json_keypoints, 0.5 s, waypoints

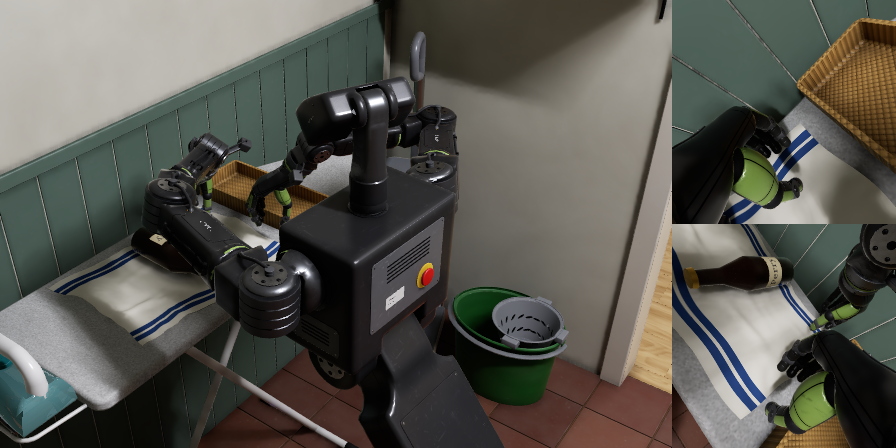R 422 -153 944, -1 0 -100, 87 50 -1, 40, tips 15 19 124, 21 74 125, 4 74 125, -12 75 122, -28 77 110. L 619 -109 921, -1 -1 -100, -99 15 1, 40, tips 15 -20 125, 21 -74 125, 4 -74 126, -12 -75 122, -28 -77 110. Base. Camera -701 904 1947, 55 -63 -55, -75 -66 0
{"right": {"points": [423.1, -152.7, 1064.4, 395.8, -167.5, 944.7, 447.8, -137.8, 944.1], "thumb": [15.1, 19.4, 124.1], "index": [21.0, 74.1, 125.2], "middle": [4.1, 74.4, 125.2], "ring": [-12.4, 75.2, 121.8], "little": [-27.6, 77.3, 109.7]}, "left": {"points": [619.7, -108.7, 1041.2, 589.1, -105.1, 921.4, 648.1, -113.8, 920.9], "thumb": [14.5, -19.7, 124.5], "index": [21.1, -74.4, 125.2], "middle": [4.3, -74.2, 125.6], "ring": [-12.5, -75.1, 122.1], "little": [-27.8, -77.0, 109.5]}, "base": [0.0, 0.0, 0.000]}

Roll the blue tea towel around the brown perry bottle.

{"right": {"points": [425.3, -130.2, 1016.3, 395.2, -135.4, 896.4, 453.9, -123.2, 896.2], "thumb": [15.3, 19.7, 124.2], "index": [20.9, 74.7, 125.5], "middle": [4.1, 74.6, 125.2], "ring": [-12.5, 75.0, 121.7], "little": [-27.5, 77.2, 109.7]}, "left": {"points": [625.1, -116.4, 1013.3, 595.2, -113.4, 893.3, 654.4, -120.8, 893.2], "thumb": [14.6, -19.3, 124.6], "index": [21.1, -74.3, 125.7], "middle": [4.3, -74.4, 125.7], "ring": [-12.5, -75.0, 122.0], "little": [-27.8, -76.8, 109.5]}, "base": [0.0, 0.1, 0.000]}
